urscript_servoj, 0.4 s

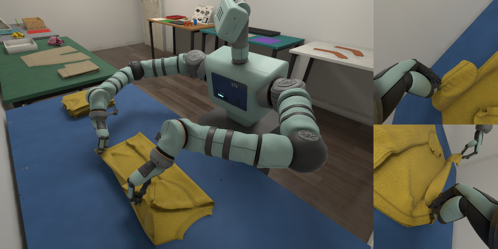R joints 76 62 -58 83 -92 55 106, 651 -187 48, 37 0 -93, 14 99 6, 0, tips 10 39 101, 18 44 104, 4 49 105. L joints 94 58 -72 99 72 -80 93, 656 144 110, 16 0 -99, -99 2 -16, 0, tips 10 -41 101, 18 -45 104, 2 -47 105. Torso joints 150. Base. Camera 778 483 582, -53 -63 -57, -76 65 0
servoj([1.3342, 1.0787, -1.0185, 1.4546, -1.6110, 0.9614, 1.8441]) # right
rq_move(255) # right
set_thumb([0.010, 0.039, 0.101]) # right
set_index([0.018, 0.044, 0.104]) # right
set_middle([0.004, 0.049, 0.105]) # right
servoj([1.6395, 1.0148, -1.2559, 1.7261, 1.2617, -1.3899, 1.6148]) # left
rq_move(255) # left
set_thumb([0.010, -0.041, 0.101]) # left
set_index([0.018, -0.045, 0.104]) # left
set_middle([0.002, -0.047, 0.105]) # left
set_torso([0.150])
set_base([0.000, 0.000, 0.0000])

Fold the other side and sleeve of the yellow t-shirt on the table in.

servoj([1.2838, 1.1427, -1.0052, 1.6001, -1.6824, 0.8511, 1.9532]) # right
set_thumb([0.016, 0.059, 0.090]) # right
set_index([0.016, 0.028, 0.096]) # right
set_middle([0.004, 0.039, 0.100]) # right
servoj([1.6182, 1.0881, -1.2558, 1.9188, 1.2304, -1.4671, 1.7559]) # left
set_thumb([0.016, -0.061, 0.089]) # left
set_index([0.016, -0.029, 0.096]) # left
set_middle([0.004, -0.037, 0.100]) # left
set_base([0.000, 0.000, -0.0003])
